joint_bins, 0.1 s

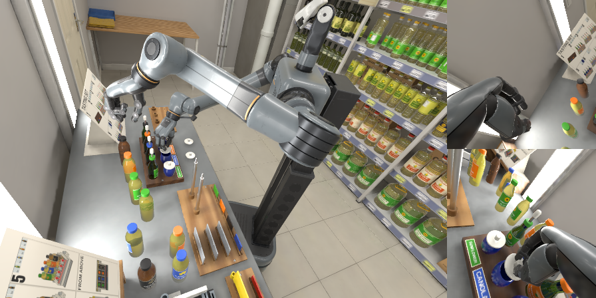R joints 43 19 -55 91 45 -60 0, 547 107 126, 1 0 -100, 43 90 0, 4, tips 17 36 123, 25 59 125, 6 53 123, -14 43 56. L joints 53 106 -39 118 87 -65 42, 559 378 454, 1 0 -100, -100 -9 -1, 18, tips 17 -30 123, 25 -64 125, 6 -64 124, -13 -40 66. Torso joints 768. Base. Camera 281 859 815, 0 -77 -64, -98 -14 17

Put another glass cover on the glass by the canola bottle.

128 128 128 128 128 128 128 0 128 128 128 128 128 128 128 128 128 128 128 128 128 128 128 128 128 128 128 45 128 128 128 128 128 128 128 128 128 128 128 128 128 128 128 128
